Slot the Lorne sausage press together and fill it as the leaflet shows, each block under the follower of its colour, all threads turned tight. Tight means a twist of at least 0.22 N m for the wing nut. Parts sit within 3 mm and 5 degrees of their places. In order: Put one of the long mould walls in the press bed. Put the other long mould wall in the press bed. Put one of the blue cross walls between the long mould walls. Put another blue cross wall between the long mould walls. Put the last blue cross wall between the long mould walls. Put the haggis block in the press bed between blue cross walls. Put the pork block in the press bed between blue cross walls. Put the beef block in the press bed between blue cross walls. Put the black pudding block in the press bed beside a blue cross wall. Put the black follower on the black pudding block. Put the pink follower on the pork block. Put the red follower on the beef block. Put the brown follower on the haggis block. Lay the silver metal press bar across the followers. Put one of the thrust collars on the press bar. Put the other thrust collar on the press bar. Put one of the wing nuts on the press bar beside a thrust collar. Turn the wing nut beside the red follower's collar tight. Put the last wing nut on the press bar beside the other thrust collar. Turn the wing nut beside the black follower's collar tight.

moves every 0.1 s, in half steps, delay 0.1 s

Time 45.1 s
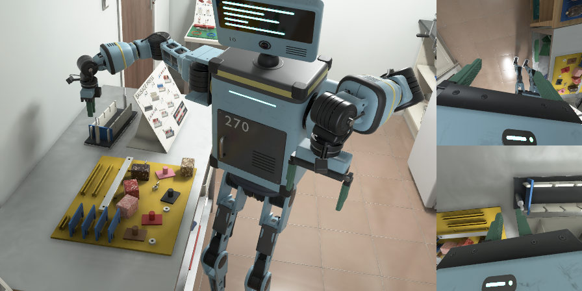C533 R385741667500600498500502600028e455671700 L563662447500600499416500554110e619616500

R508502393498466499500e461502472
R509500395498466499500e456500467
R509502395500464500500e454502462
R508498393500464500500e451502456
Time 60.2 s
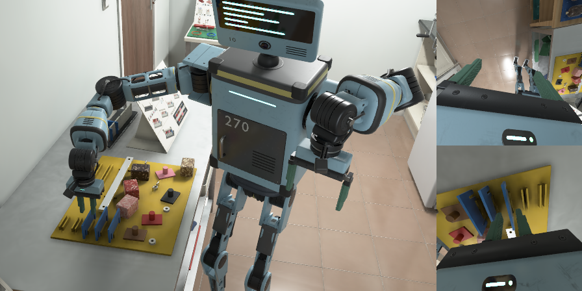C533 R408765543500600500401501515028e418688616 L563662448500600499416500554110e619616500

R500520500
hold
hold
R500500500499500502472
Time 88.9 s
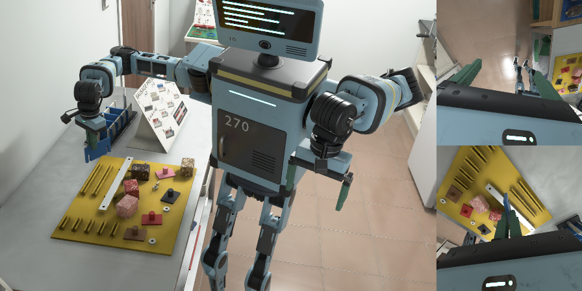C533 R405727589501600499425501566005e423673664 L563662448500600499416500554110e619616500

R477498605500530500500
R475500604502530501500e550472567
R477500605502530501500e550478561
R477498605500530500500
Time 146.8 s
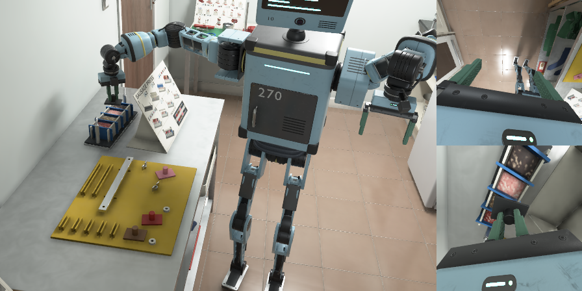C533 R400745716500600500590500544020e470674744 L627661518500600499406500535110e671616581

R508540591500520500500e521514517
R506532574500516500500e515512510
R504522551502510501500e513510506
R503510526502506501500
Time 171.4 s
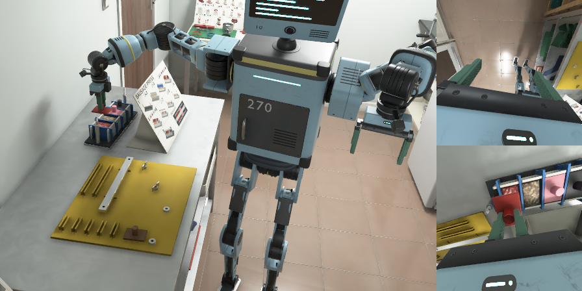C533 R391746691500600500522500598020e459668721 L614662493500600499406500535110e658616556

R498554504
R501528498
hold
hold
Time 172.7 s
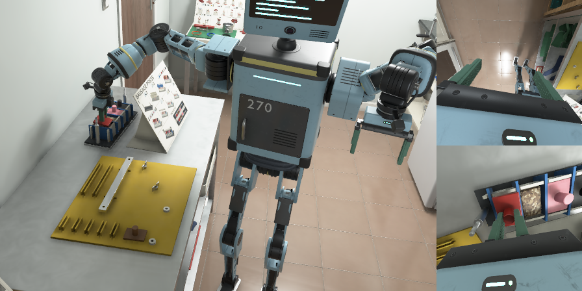C533 R391760693492599514524488596020e456669717 L614661493500600499406500535110e658616556

R504506497491500496500
R499510502482500491500
R497512505478500491500
R498510508481500493500
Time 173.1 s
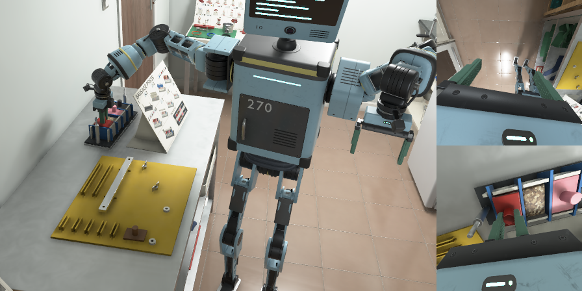C533 R392761692496600507523494597020e456670718 L614661493500600499406500535110e658616556

R500508504489500495500
R500508500
hold
R500502500
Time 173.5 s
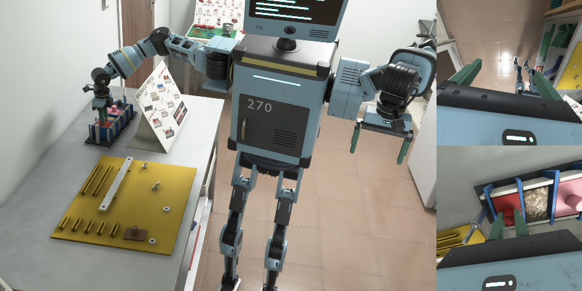C533 R392763693500600498523502597020e456673718 L614661493500600499406500535110e658616556

hold
hold
R500500500500500500510
R500500500500500500509
hold
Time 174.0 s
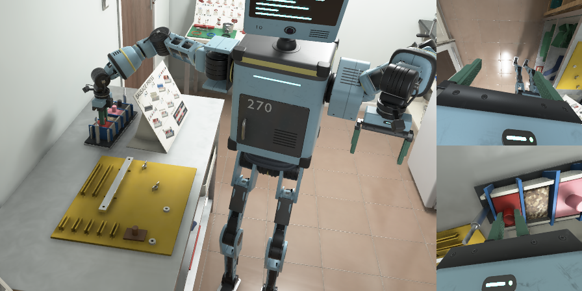C533 R392764693499600498523502597029e456673718 L614661493500600499406500535110e658616556

hold
R500486500
R500460500
R500436500500500500513e514486516
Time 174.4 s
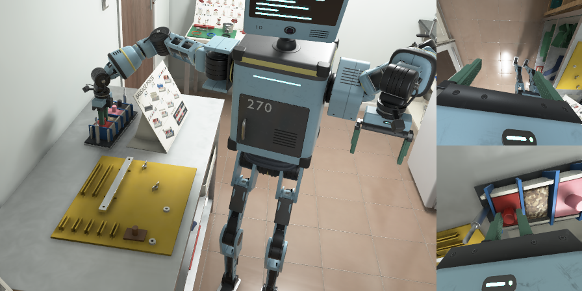C533 R392762693499600498523502597029e457672718 L614661493500600499406500535110e658616556

R500422500
R507422481
R519434449501496498500
R526454419501490498500e497486496
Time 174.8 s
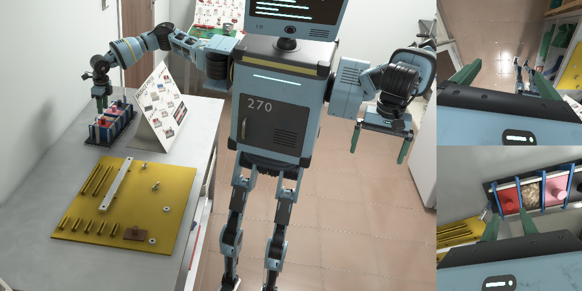C533 R392747692499600498523502597042e460667722 L614661493500600499406500535110e658616556

R534480405500488500500e489496490
R534496399500488500500e480500481
R535500397500488500500e473502473
R535500397500488500500e470502470
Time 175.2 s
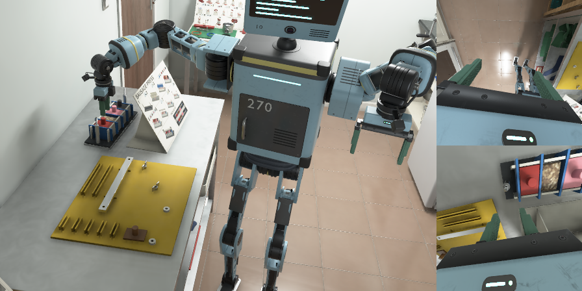C533 R399740672500600499515501599042e458665719 L614662493500600499406500535110e658616556

R537500398498488499500e466504465
R537500398498488499500e462508459
R536502400500488500500e460510454
R537502398501488498500e458512446
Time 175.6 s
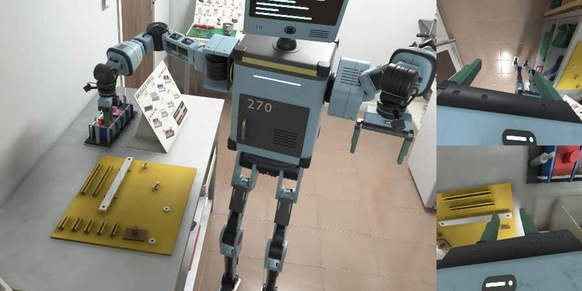C533 R407740649500600498506502600042e451666712 L614661493500600499406500535110e658616556

R535500397500488500500e457512438
R535502397500488500500e458514432
R537506398500490500500
R537512398500490500500
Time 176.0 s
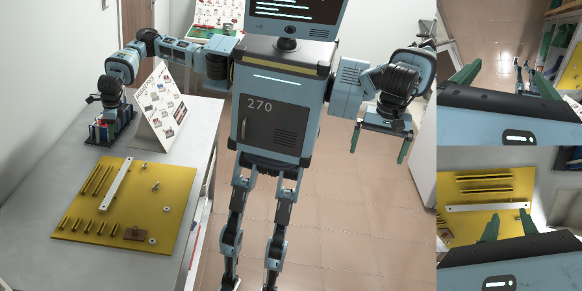C533 R416740627500600499496501600042e441669698 L614661493500600499406500535110e658616556

R536518400498488499500
R535524401498488499500
R535528401500488500500
R535532401500488500500
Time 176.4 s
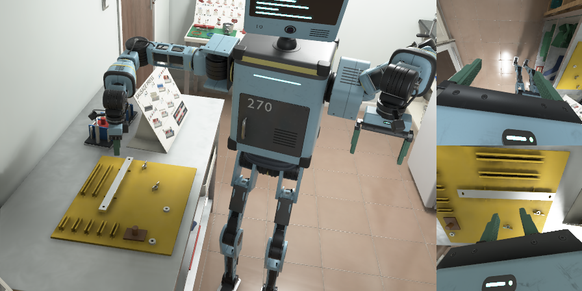C533 R424744605500600499488501599042e434673680 L614661493500600499406501535110e658616556

R534534403500488500500
R534534403499488502500
R536534404499488502500
R535534406500490500500e508520402
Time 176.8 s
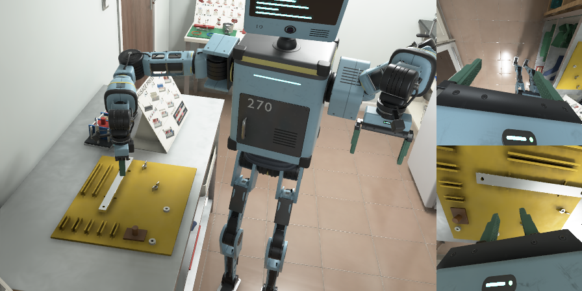C533 R432751583500600500479500598042e431678658 L614661493500600499406501535110e658616556

R534534403498490499500e515518402
R534534403497488501500
R534532403499488502500
R536532404500488500500
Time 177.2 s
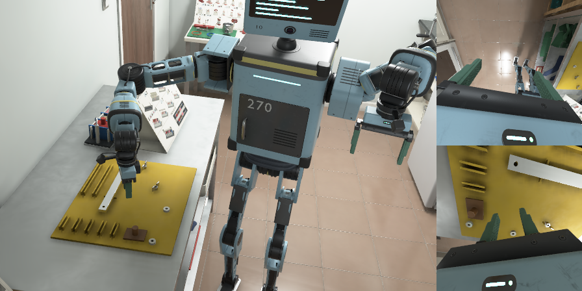C533 R439759562500600500471500596042e434684636 L614661493500600499406501535110e658616556

R535534406500488500500
R530530417499490502500
R523522435499494502500
R513514460498496499500
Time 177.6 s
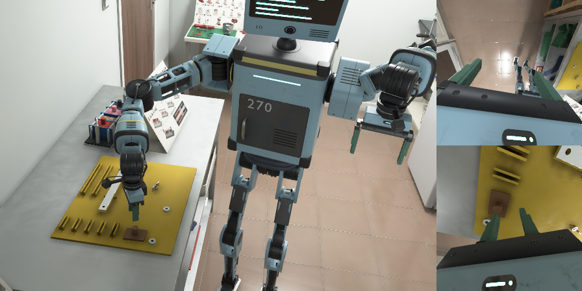C533 R447766541500600500462500593042e445689615 L614661493500600499406501535110e658616556

R505506485
hold
R499500502499500502500
hold
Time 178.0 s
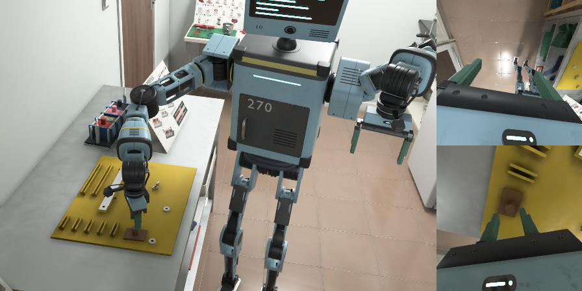C533 R449768536501600500461501592042e448691610 L614661493500600499406500535110e658616556

hold
R498522499
R497544501
R499552502
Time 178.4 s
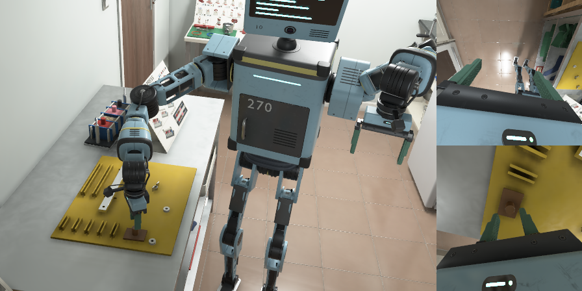C533 R449770536500600499461501592042e449692610 L614661493500600499406500535110e658616556

R498542499
R500524500
hold
R500500500
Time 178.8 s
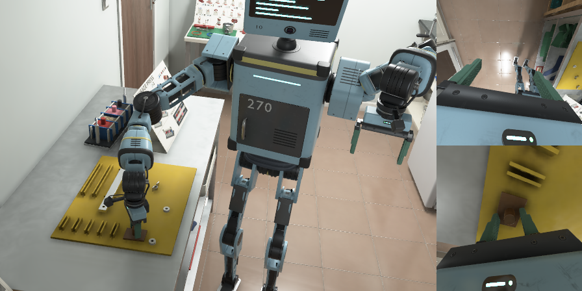C533 R448779536500600500461500592042e452696608 L614661493500600499406500535110e658616556

R500500500502500501460
R500500500502500501460
R501500498500500500466
hold
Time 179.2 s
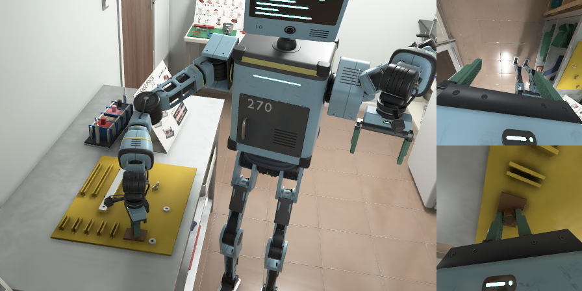C533 R448779536500600500461500592022e452696608 L614661493500600499406500535110e658616556

R501496503
R498476508
R494456517
R484452546
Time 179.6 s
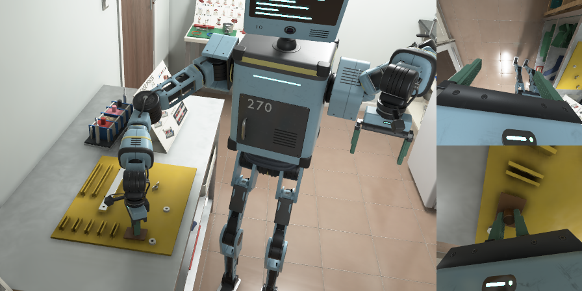C533 R448777537500600500461500592020e450695609 L614662493500600499406500535110e658616556

R476458575500502500500
R470462592
R468464596501502498500
R470464597501502498500
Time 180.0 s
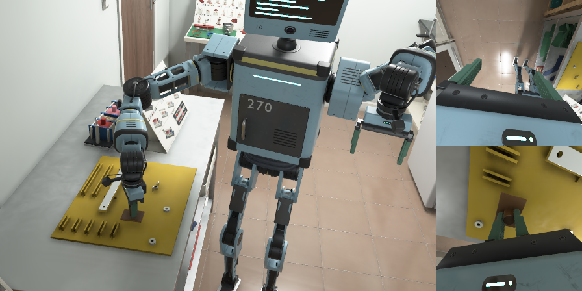C533 R444767551499600499461500592020e439689625 L614661493500600499406500535110e658616556

R471464595501502498500
R470464597e475466595
R470464597503502499500
R470464597
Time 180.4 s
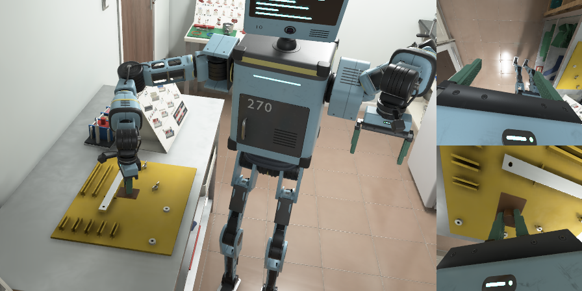C533 R437759572500600499463501593020e432682647 L614661493500600499406500535110e658616556

R470464597500502500500
R468464596500504500500
R469464594
R471464595
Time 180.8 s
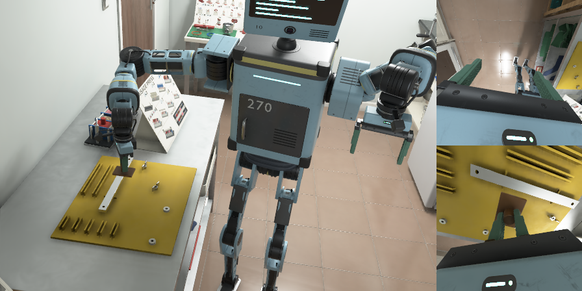C533 R430751594499600499465500594020e431676669 L614661493500600499406500535110e658616556

R471466595501502498500
R470468597
R469474599502502501500
R468482600502502501500e540486582
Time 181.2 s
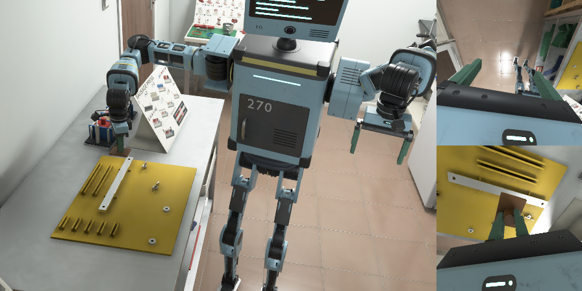C533 R424743615500600499466501594020e437671689 L614661493500600499406500535110e658616556

R470486601501502498500
R470492601501502498500
R467498602502502501500
R468500600502504501500e546488556
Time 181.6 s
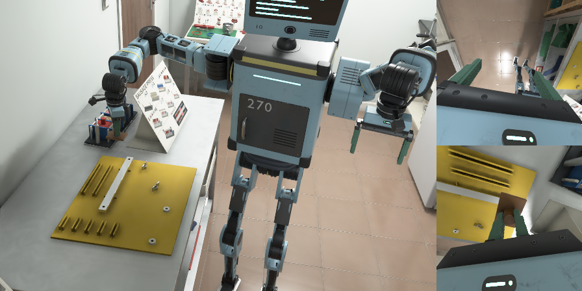C533 R417740637500600500467500594020e446667706 L614661493500600499406500535110e658616556

R470500601e546492552
R470500601e544492546
R467498602500502500500e541492538
R467498602e538494532
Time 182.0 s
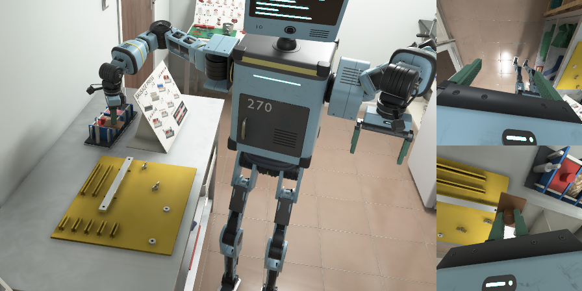C533 R410740660500600500469500595020e456665718 L614661493500600499406500535110e658616556

R470500601500502500500e533498528
R470498601500502500500e531500524
R470500601502502501500e522502518
R470504601502502501500e516504512
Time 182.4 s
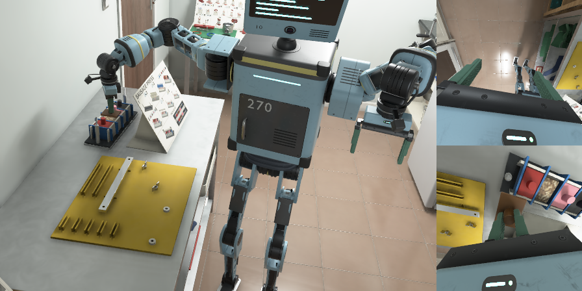C533 R403740682500600500470500595020e464664724 L614661493500600499406500535110e658616556

R470512597500504500500e511510510
R474538583e499520502
R479560565e491528496
R489562537502500501500e488526492
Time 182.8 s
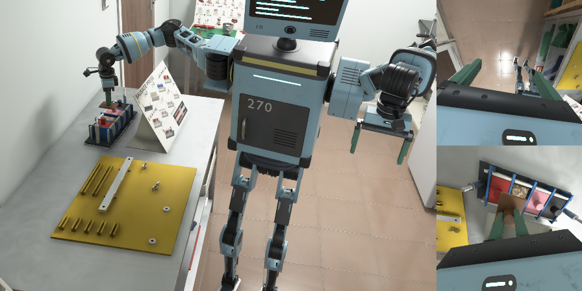C533 R397745703500600500472500596020e467667726 L614661493500600499406500535110e658616556

R496550513e490520493
R499528502
hold
hold
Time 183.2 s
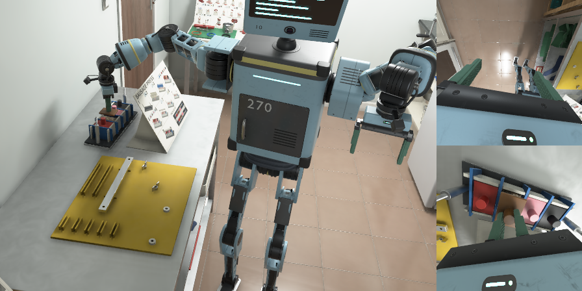C533 R395755708500600500472500596020e464671725 L614661493500600499406500535110e658616556

hold
R498504499507500504500
R496508498516500508500
R496508498520502510500
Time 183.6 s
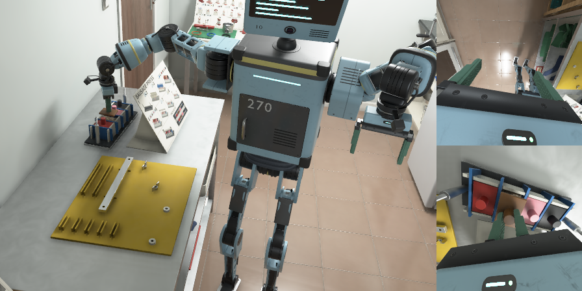C533 R395756708499600502472497596020e464671725 L614661493500600499406500535110e658616556

R498508499518502509500
R500514500
R500518500
R503514495500500500500
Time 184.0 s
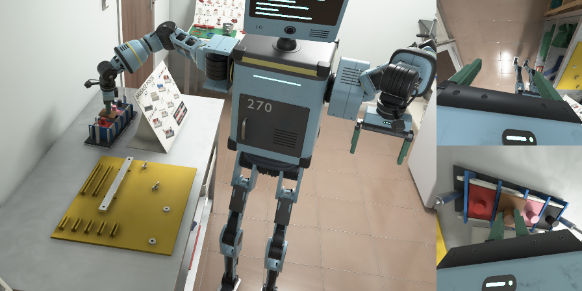C533 R394758708493599514474484595020e462668723 L614661493500600499406500535110e658616556

R504506491
R503506495491500496500
R500510500482500491500
R498512504478500491500
